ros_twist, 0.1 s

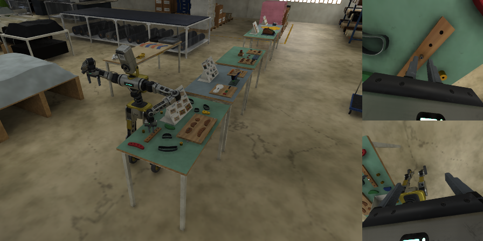R 348 -206 450, 0 0 -100, 0 -100 0, 110. L 309 370 58, 0 -1 -100, 42 -91 1, 24. Base. Camera 1741 1388 1313, -75 -37 -54, -45 89 1

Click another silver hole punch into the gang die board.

right_twist: {linear: {x: 0.000, y: 0.000, z: 0.000}, angular: {x: 0.00, y: 0.00, z: 0.00}}
right_gripper: {position: 0.110}
left_twist: {linear: {x: -0.004, y: 0.008, z: -0.041}, angular: {x: 0.00, y: 0.00, z: 0.00}}
left_gripper: {position: 0.024}
cmd_vel: {linear: {x: 0.000, y: 0.000}, angular: {z: 0.00}}
